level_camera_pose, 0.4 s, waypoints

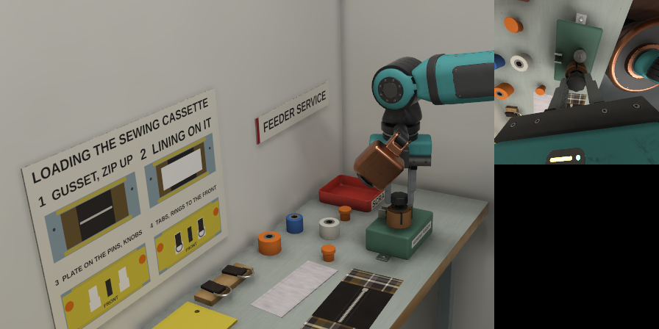R 254 549 1154, 0 100 0, 98 0 -21, 31. Camera 661, -3 37 93, 100 7 0
R563637539500600500598500479031

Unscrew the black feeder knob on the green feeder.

R563637539500600500579500561001
